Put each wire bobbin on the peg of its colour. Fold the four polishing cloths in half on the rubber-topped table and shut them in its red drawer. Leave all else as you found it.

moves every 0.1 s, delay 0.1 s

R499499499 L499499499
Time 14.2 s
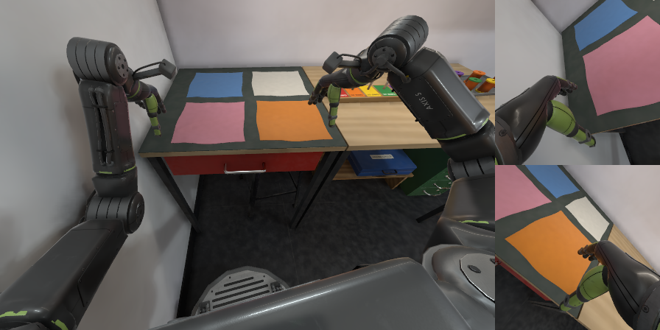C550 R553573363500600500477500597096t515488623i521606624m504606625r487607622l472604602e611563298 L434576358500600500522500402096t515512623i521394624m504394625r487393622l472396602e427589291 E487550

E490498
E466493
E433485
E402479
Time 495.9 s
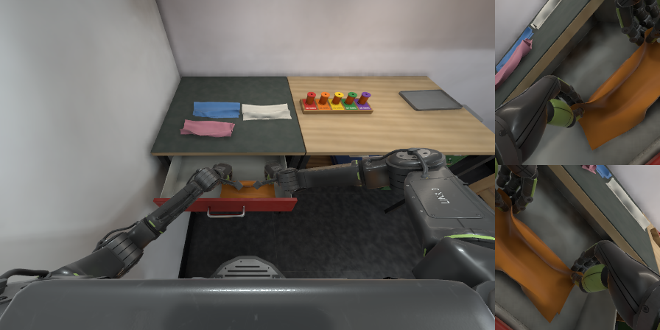C554 R522668348500600504477496597000t515542623i521556625m504556625r487551622l473553609e589578301 L477668350501600505474505404000t516457622i521442625m504443625r487446622l473444609e418618267 E500554

R500502503 L500501502498500500500
R500503504498500499500 L500501503497500501500
R499504504497500499500 L500501503496500501500
R499503505497500500500 L500501503497500501500
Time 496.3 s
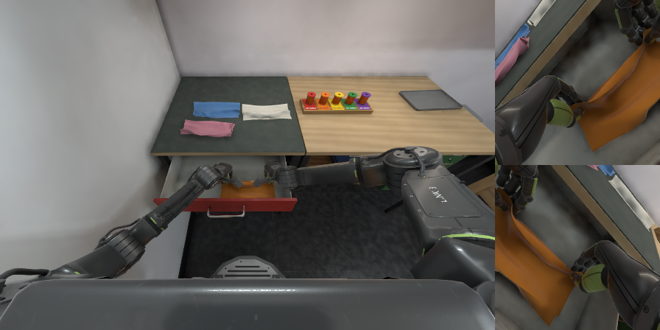C554 R522669350500600501476499597000t515542623i521556625m504556625r487551622l473553609e587577302 L477669351501600502474502403000t516457622i521442625m504443625r487446622l473444609e419618269 E500554

R499502505497500500500 L500502503497500501500
R499502504 L500502502
R500503503499500500500 L500502502499500500500
R500503502 L500502502
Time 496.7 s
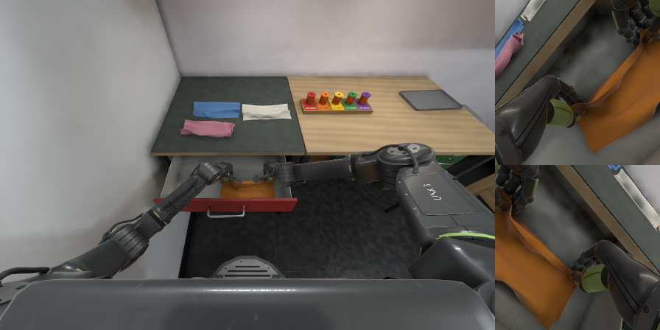C554 R522671352501600497476503597000t515542623i521556625m504556625r487551622l473553609e585577304 L477670352499600496474496403000t516457622i521442625m504443625r487446622l473444609e421617272 E500554

R500502502 L500502502
R500502502500500499500 L500503502
R500502502 L500502502499500500500
R500501501 L500501501
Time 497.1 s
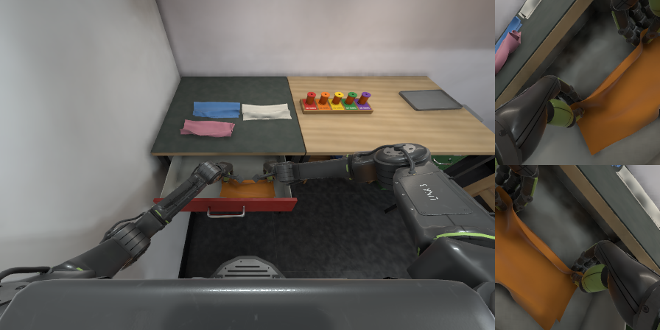C554 R522673353501600496476504597000t515542623i521556625m504556625r487551622l473553609e583577304 L477672354499600496474496404000t516457622i521442625m504443625r487446622l473444609e422617273 E500554

hold
R500500499
hold
hold
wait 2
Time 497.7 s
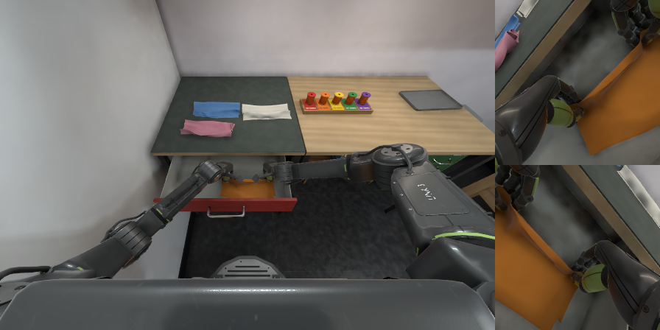C554 R522673354501600496476505597000t515542623i521556625m504556625r487551622l473553609e583578305 L477673354499600495474495404000t516457622i521442625m504443625r487446622l473444609e422617273 E500554

hold
Rt501505498i500494498m501498499r500502500l500501500 L500500499t500496499i500505499m500501500r500499500l500499500
R500500499t500497501i500500499m500502500r500507500l500506501 Lt500504501i500501500m500498500r500495500l500495500
Rt500492501i500504500m500504500r500508500l500507500 L500500499t499509502i500498501m500497501r500493500l500493500
R500500499t500491502r500508500l500506500 L500500500t499510502
Rt500492501i500504501m500503500l500505500
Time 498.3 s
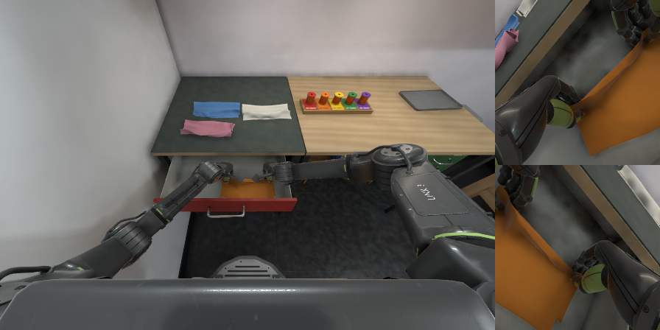C554 R522674354501600496476505597005t515538623i521558625m504559625r487558621l473559609e583578304 L477673354499600495474495404006t515462624i521442625m504441625r487441622l473439609e422617273 E500554

Rt500497501 Li500499500
Lt500501500
Rt500499500i500502500m500501500r500502500l500502500 Lt500502500i500498500m500498500r500498500l500498500
hold
Ri500501500
hold
Rt500498500i500502500m500502500r500502500l500502500 Lt500502500i500498500m500498500r500498500l500499500
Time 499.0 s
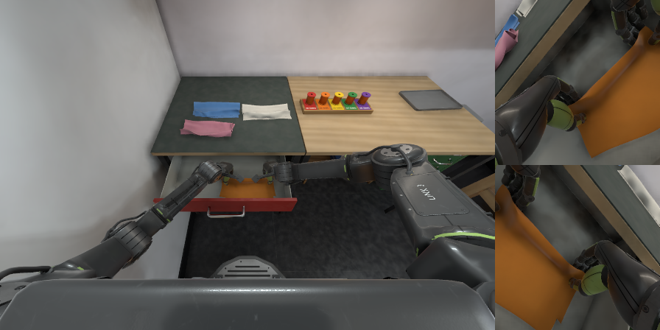C554 R522674354501600496476505597015t515532624i521562625m504562625r487563622l473564609e582578304 L477673354499600495474495404016t515469625i521438626m504438626r487437622l473435609e423617273 E500554

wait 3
Rt500498500i500502500m500502500r500501500l500502500 Lt501502500i500498500m500498500r500498500l499498500
hold
R500497499t500498500m500502500r500502500 L500497499l500498500
R500495499 L500495498
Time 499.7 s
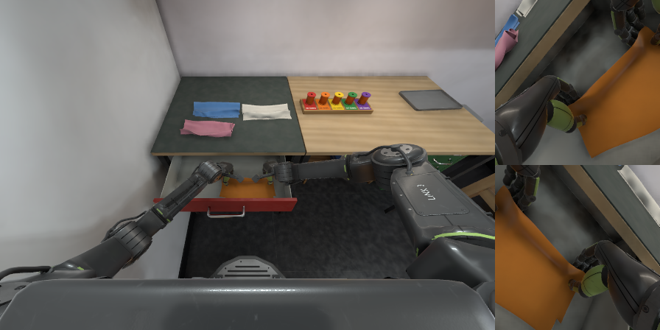C554 R522674354501600496476505597021t515529624i521565625m504565625r487565622l473568609e582578304 L477673354499600495474495404022t515472625i521435626m504435626r487434622l472433609e423617273 E500554

R500492499t500499500i500501500m500501500l500501500 L499492498t500501500i500499500m500499500r500499500l500499500
R500490499 L499491498
R500489498t500499500m500501500l500501500 L500489499l500499500
R500487498 L500487499
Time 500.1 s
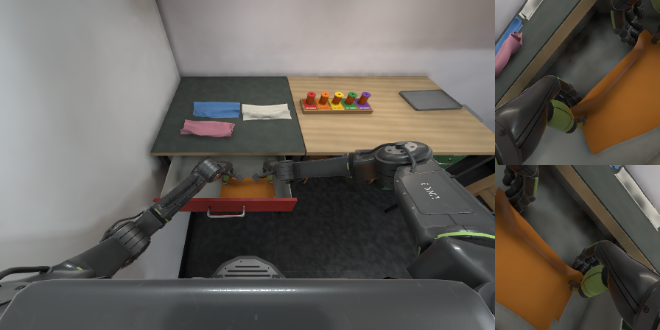C554 R522671354501600496476504597023t515528624i521566625m504566625r487567622l473568609e584576305 L477670354499600495474495404024t515473625i521434626m504434626r487433622l473432609e422616273 E500554

R500486498r500501500l500501500 L500486498t500501500i500499500m500499500l500499500
R500485498 L500485498
R500484498t500499500i500501500m500501500 L500484498r500499500
R500483498 L500483498l500499500
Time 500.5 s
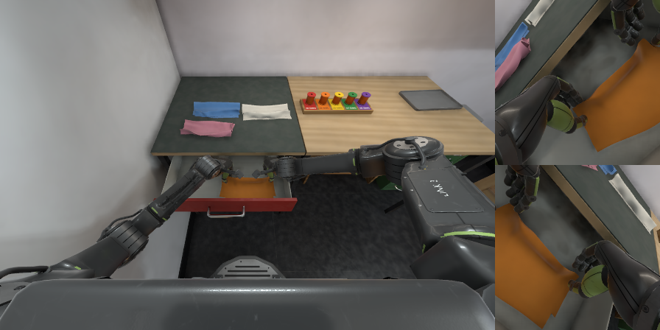C554 R522665353501600496476504597024t515527624i521567625m504567625r487567622l473569609e586573305 L477664353499600495474495404025t515473625i521433626m504433626r487433622l473431609e420616274 E500554

R500481498t500498500i500501500r500501500l500501500 L500481498t500501500i500499500m500499500
R500479497 L500478498l500499500
R499476498i500501500m500501500r500502500l500502500 L500476498t500502500i500499500m500498500r500499500l500499500
R500474498 L499475498501500500500t500501500
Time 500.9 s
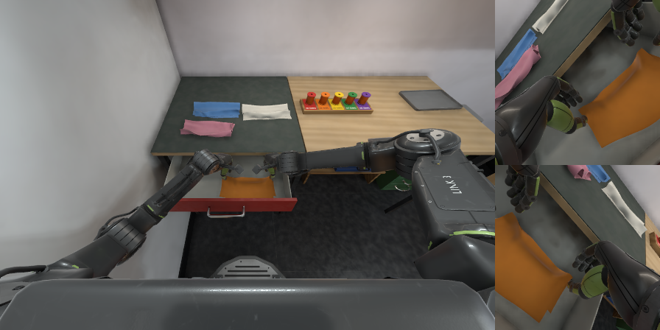C554 R522656352501600496476504597027t514525624i521568625m504568625r487568622l473570609e588568305 L477655353499600495474495404027t515474625i521432626m504432626r487432622l473430609e419615275 E500554

R500473498t501499500i500502500m500502500 L499474498t500501500i500499500r501498500l500498500
R500473498500500501500i500501500 L500473499t500501500
R500474500501500501500t500498500i500502500m500502500r500501500l500502500 L501474501t500502500i500498500m500499500r500498500l500498500
R500476503 L500476503501500500500
